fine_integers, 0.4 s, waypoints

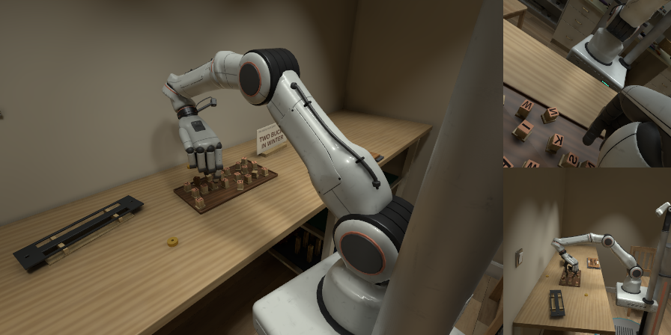R 595 75 865, 0 0 -100, -100 -3 0, 25, tips 21 34 177, 21 99 178, 9 62 105, -14 57 94, -30 56 84. Base. Camera -101 355 1264, 75 -48 -46, -54 -84 -2
59540,7546,86540,22567,-21845,-29,2500,2139,3408,17662,2146,9880,17787,902,6196,10517,-1407,5713,9400,-3016,5572,8427,0,0,0

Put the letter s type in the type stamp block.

59519,7200,85552,22573,-21838,-23,926,2144,4615,17663,2198,8788,17790,893,6228,10552,-1414,5727,9402,-3111,5728,8287,18,-5,-1
